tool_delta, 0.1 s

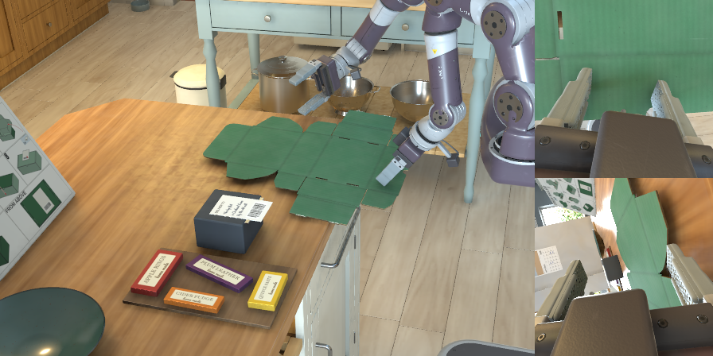R 40 903 1931, -75 31 -58, 21 95 23, 94. L 242 969 1631, -49 82 31, 52 -1 85, 70. Base. Camera 983, -3 51 86, 100 5 0

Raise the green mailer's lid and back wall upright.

R497509509500501500500 L495500507500500500501 B500500500
